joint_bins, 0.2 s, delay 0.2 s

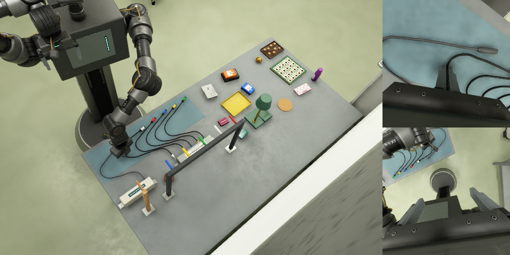R joints 157 23 -89 116 -84 67 -172, 288 -134 522, 0 0 -100, 0 -100 0, 110. L joints 91 -14 -122 68 -60 13 20, 520 -49 12, 0 0 -100, -41 91 0, 4. Torso joints 728. Camera 1182 -141 1477, -39 28 -88, 48 87 7

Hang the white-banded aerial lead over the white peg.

128 128 128 128 128 128 128 255 129 128 129 129 127 128 129 0 128
